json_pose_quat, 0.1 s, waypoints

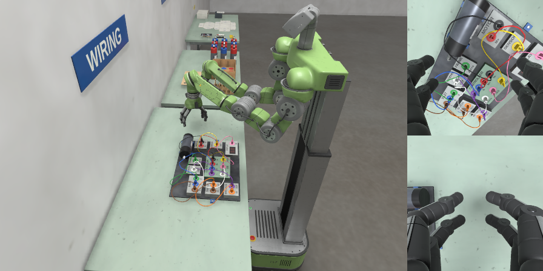R 569 -336 1019, 40 0 -92, 0 -100 0, 29, tips 18 -23 147, 18 23 147, -18 23 147, -18 -23 147. L 539 -60 1045, 0 0 -100, -86 -50 0, 110, tips 18 63 147, 18 -63 147, -18 -63 147, -18 63 147. Base. Camera 372 1277 1925, 7 -80 -59, -100 -8 0
{"right": {"position": [0.569, -0.336, 1.019], "rotation": [0.001, -0.979, -0.002, -0.205], "gripper": 0.029, "thumb": [0.018, -0.023, 0.147], "index": [0.018, 0.023, 0.147], "middle": [-0.018, 0.023, 0.147], "ring": [-0.018, -0.023, 0.147]}, "left": {"position": [0.539, -0.060, 1.045], "rotation": [0.001, -0.867, 0.499, 0.002], "gripper": 0.110, "thumb": [0.018, 0.063, 0.147], "index": [0.018, -0.063, 0.147], "middle": [-0.018, -0.063, 0.147], "ring": [-0.018, 0.063, 0.147]}, "base": [0.000, 0.000, 0.000]}

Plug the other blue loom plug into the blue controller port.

{"done": true}
